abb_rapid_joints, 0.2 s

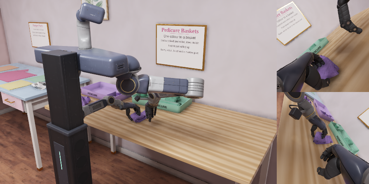R joints 49 82 -116 111 51 -36 34, 422 -83 87, 0 0 -100, 68 73 0, 28, tips 15 25 125, 21 68 125, 4 69 125, -13 69 121, -28 71 109. L joints -10 -5 1 100 18 -38 -19, 493 87 28, 34 -16 -93, -87 32 -37, 48, tips 15 -15 124, 21 -78 125, 4 -79 125, -12 -79 122, -28 -81 109. Torso joints 609. Base. Camera -741 -921 751, 74 59 -32, 61 -79 -2
T_ROB_R: MoveAbsJ [48.6,81.5,-115.8,110.9,51.2,-36.0,33.7], vmax, fine, tool0;
T_ROB_R: g_MoveTo 28.3;
T_ROB_R: Set_thumb [14.8,25.2,124.6];
T_ROB_R: Set_index [20.8,68.4,125.0];
T_ROB_R: Set_middle [3.8,68.6,125.3];
T_ROB_R: Set_ring [-12.7,69.1,121.2];
T_ROB_R: Set_little [-27.8,70.9,109.3];
T_ROB_L: MoveAbsJ [-9.7,-5.1,0.6,100.0,17.8,-38.0,-18.7], vmax, fine, tool0;
T_ROB_L: g_MoveTo 48.2;
T_ROB_L: Set_thumb [15.2,-15.3,124.4];
T_ROB_L: Set_index [21.1,-78.4,125.3];
T_ROB_L: Set_middle [3.9,-78.6,125.1];
T_ROB_L: Set_ring [-12.3,-78.5,121.6];
T_ROB_L: Set_little [-27.6,-80.8,109.1];
Set_torso [609.3];
Set_base [0.0,0.0,0.0];

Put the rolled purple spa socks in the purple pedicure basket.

T_ROB_R: g_MoveTo 28.8;
T_ROB_R: Set_thumb [14.8,25.2,124.7];
T_ROB_R: Set_index [20.8,68.3,125.0];
T_ROB_R: Set_middle [3.7,68.9,125.3];
T_ROB_R: Set_little [-27.6,70.6,109.3];
T_ROB_L: MoveAbsJ [-9.7,-4.9,0.5,99.5,17.8,-37.7,-18.8], vmax, fine, tool0;
T_ROB_L: g_MoveTo 47.8;
T_ROB_L: Set_thumb [15.3,-15.7,124.4];
T_ROB_L: Set_ring [-12.2,-78.6,121.6];
T_ROB_L: Set_little [-27.5,-80.8,109.1];
Set_base [-0.1,0.0,0.0];
